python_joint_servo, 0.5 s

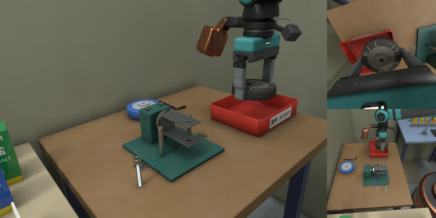R joints 19 9 96 0 75 -19, 704 -216 97, 0 1 -100, -1 100 1, 99. Camera 382 296 296, 74 -55 -39, -62 -78 -6
arm.servo_j([0.326, 0.153, 1.677, 0.007, 1.315, -0.337])
arm.gripper.move(0.099)

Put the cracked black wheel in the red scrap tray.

arm.servo_j([0.375, 0.220, 1.626, 0.000, 1.295, -0.386])
arm.gripper.move(0.089)
